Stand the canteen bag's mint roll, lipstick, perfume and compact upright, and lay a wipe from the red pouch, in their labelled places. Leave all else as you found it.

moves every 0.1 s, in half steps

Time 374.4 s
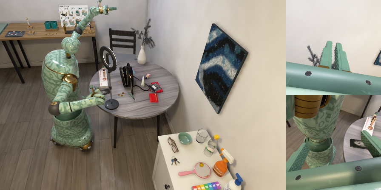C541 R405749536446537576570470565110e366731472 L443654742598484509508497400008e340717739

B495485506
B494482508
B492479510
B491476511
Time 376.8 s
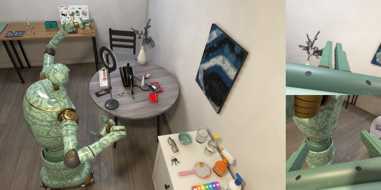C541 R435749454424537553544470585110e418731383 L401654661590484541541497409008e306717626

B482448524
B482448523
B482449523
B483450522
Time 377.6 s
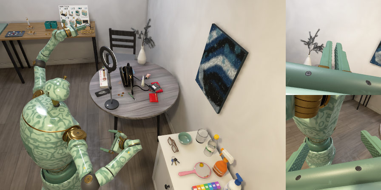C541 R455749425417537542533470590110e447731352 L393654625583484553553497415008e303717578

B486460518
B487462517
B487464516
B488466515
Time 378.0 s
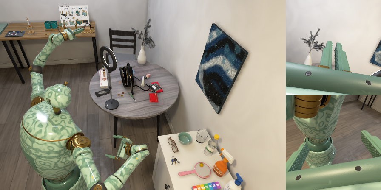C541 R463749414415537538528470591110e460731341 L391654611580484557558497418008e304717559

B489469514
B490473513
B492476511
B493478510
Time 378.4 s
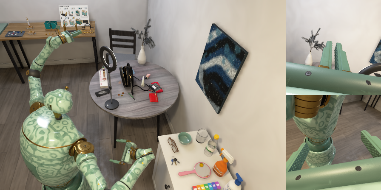C541 R469749408414537535524470592110e470731334 L390654602578484560561497421008e305717545

B493481508
B494485507
B496488505
B497491504
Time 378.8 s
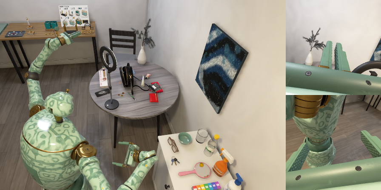C541 R473749404413537533523470593110e475731330 L390654596577484562562497422008e306717537

B498495502
hold
hold
hold
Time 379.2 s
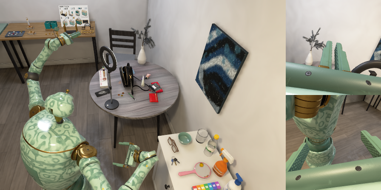C541 R473749403413537533522470593110e476731329 L390654596577484562562497422008e306717536

hold
hold
hold
hold
R500502500 L500504500
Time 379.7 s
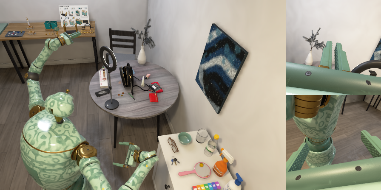C541 R473749403413537533522470593110e476731329 L390654596577484562562497422008e306717536

R500512500e499502503 L503514501e510522511
R501526502e498510505 L503528503e518544519
R501538504498500501500e496518508 L506544506498500501500e516556522
R503548501e496522508 L504550505e512560521
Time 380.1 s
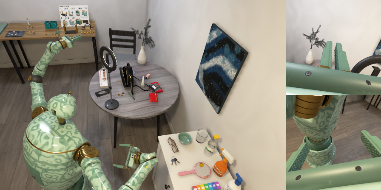C541 R474756404413537532522471593110e476733330 L391662597577485562562496422008e308725539

R500548500e496524508 L501546502e509558518
R500540500e495524508 L500540500e508552516
R500540500e495528508 L500540500e510552516
R500542500e494532506 L500540500e510552516
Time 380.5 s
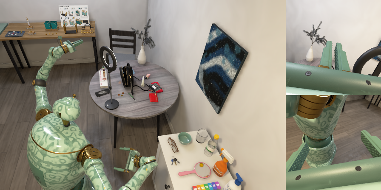C541 R474766404413537532522471593110e475739332 L391672598577485562563496422008e310737543

R499538498e494530506 L499536498e510548516
R499536498e494528506 L499536496e509546514
R499534498e495528508 L499534498e509542514
R499536498e493530509 L499536498e509544514
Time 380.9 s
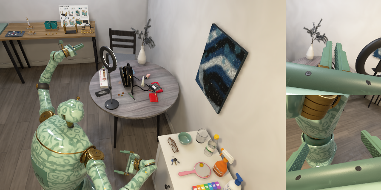C541 R474775404413537532522471593110e473745333 L391680597577485562562496422008e312748546

R499538498e493534509 L499536498e512548515
R497540499e492536507 L497536497e512548517
R497536499e492534507 L498532494e512546517
R499532496e490534508 L496528495e514542516
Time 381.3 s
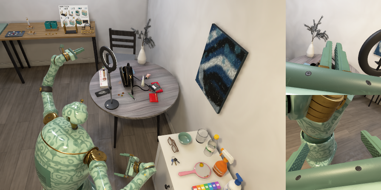C541 R474783404413537532522471593110e471753335 L391688597577485562563496422008e314759549

R499524496502500499500e488538507 L495520493e519538517
R497512497e490528502 L495508493502500499500e516524514
Re497512499 L495496493
hold
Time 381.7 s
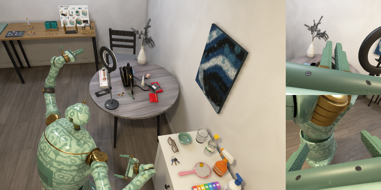C541 R473785403413537533523470593110e469758335 L390689595577484562563497422008e317764552

hold
hold
hold
hold
R503502501498500501500
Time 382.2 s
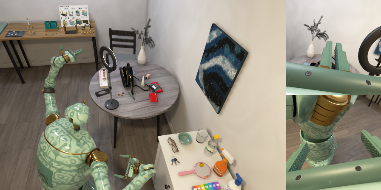C541 R473785403413537533522470593110e469758335 L390690596577484562563497422008e317764552

R506506506494502500500e512508504
R512508510488502502500e521514505
R516512515484502504500e531516508
R520516520481504505500e538520512
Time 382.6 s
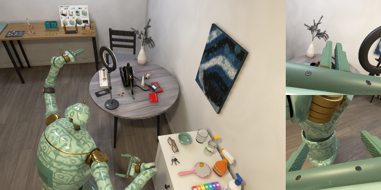C541 R476787406413538531524479595110e474761337 L390690596577484562563497422008e317764552

R524518525476506504500e544524516
R529520532474508503500e551526522
R530522540470508505500e556530526
R530524549466510506500e561534533
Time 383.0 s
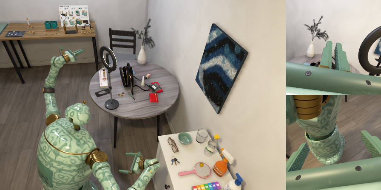C541 R482792413413541527529499596110e485767341 L390690596577484562563497422008e317764552

R531526557463512505500e564534543
R530524566459514504500e565534549
R527524575457516505500e566532559
R523524585456516503500e568532569
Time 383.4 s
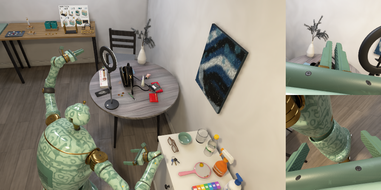C541 R489798427413544522538529588110e500774353 L390690596577484562563497422008e317764552

R517522594454518502500
R511516600452522503500
R503514607452524503500e553528593
R496510612451524501500e548518602
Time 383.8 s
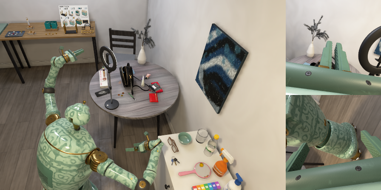C541 R492802449415550518548559565110e514781372 L390690596577484562563497422008e317764552

R487506616451526501500
R477504617449528499500
R468504616447528496500
R460506612444528493500e513488623
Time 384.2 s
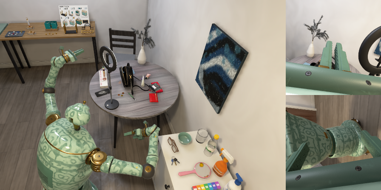C541 R487804475418556513558577527110e521784398 L390690596577484562563497422008e317764552

R457510605440530486500e502470623
R460512595436532476500e490454625
R467516584434536464500e477438619
R479516571437540455500e467426608
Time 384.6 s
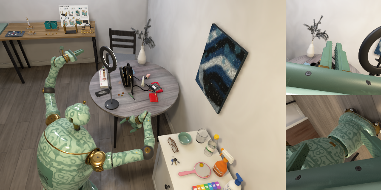C541 R480806494428569501568571482110e519774425 L390690596577484562563497422008e317764552

R494512560444544446500e457418592
R510504552453548441500e448416580
R522494543462552437500e444418567
R531486538473552437500e441424555
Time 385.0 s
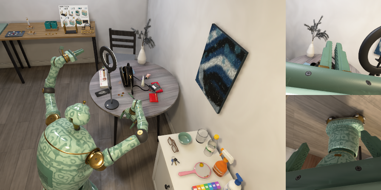C541 R480808507459590488573525436110e508756444 L390690596577484562563497422008e317764552

R535478532483548440500e440428545
R535470526489544447500e442438534
R531466521496540453500e449450525
R530468517498534460500e453456517
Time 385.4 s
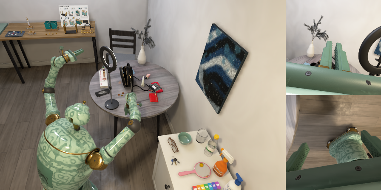C541 R487803514495599484548488413110e496743452 L390690596577484562563497422008e317764552

R524470513501526468500
R515474507502518476500
R510484503502510487500
hold
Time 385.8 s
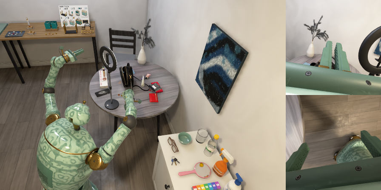C541 R492797517514598483527480406110e490738454 L390690596577484562563497422008e317764552

hold
R499498498500500500500
hold
hold
hold
hold
R497498499
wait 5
B501500500
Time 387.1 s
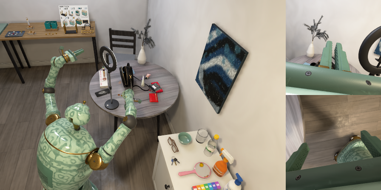C541 R492796517514598483527480406110e490738454 L390690596577484562563497422008e317764552

B502499501
B503499501
B504499501
B505499501
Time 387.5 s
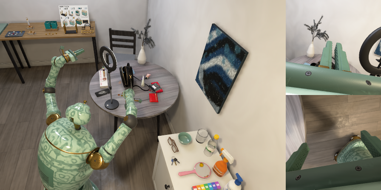C541 R493796518514598484527480406110e490738455 L391690597577484562563497422008e318764553

B505499501
B505499501
B506498501
B507498502
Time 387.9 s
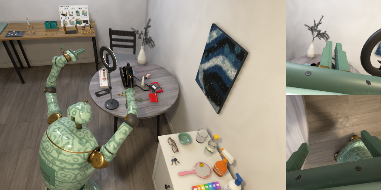C541 R494796520514598484528480406110e492738457 L392690598576484563563497422008e319764554

B508498502
B509498502
B509498502
B510498502
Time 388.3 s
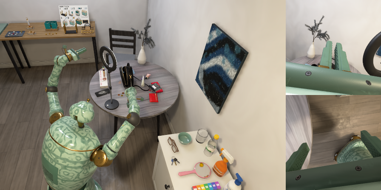C541 R497796524514598484528480406110e495738460 L394690601576484563564497423008e321764556

B510497502
B511497503
B512497503
B512497503
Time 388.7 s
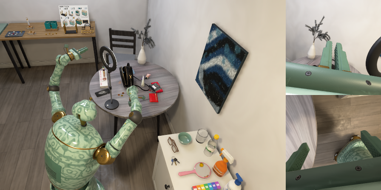C541 R500796528514598484529480406110e499738464 L397690604575484564564497423008e324764559

B512497503
B513497503
B514496503
B514496503
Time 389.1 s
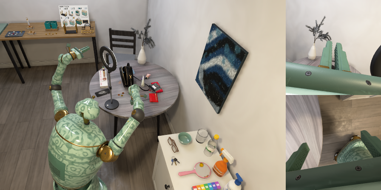C541 R503796532514598484530480407110e503738469 L399690608575484564565497424008e328764562

B514496503
B515496503
B515496504
B516497504
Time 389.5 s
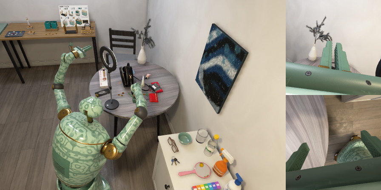C541 R508796538514598484531480407110e508738474 L403690613574484565566497425008e332764565

B516496504
B516496504
B516496504
R499498498 B517496504
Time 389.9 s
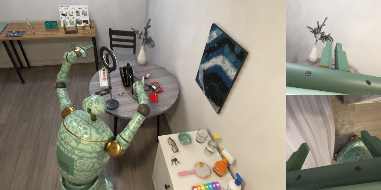C541 R512796543515598484532480407110e513738480 L406690617573484566566497425008e335764569

B517496504
B517496504
B517495504
B518495504
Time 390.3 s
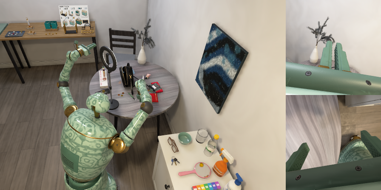C541 R517796551515598484533480408110e518738487 L410690623572484567568497426008e340764574

B518496504
B517496504
B517495504
B517495504
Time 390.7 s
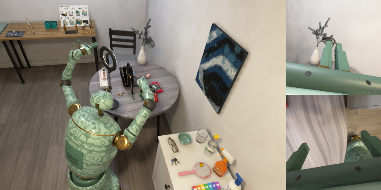C541 R521796557515598485534480408110e523738493 L414690628572484568568497427008e344764578

B518496504
B518496504
B517496504
B517496504
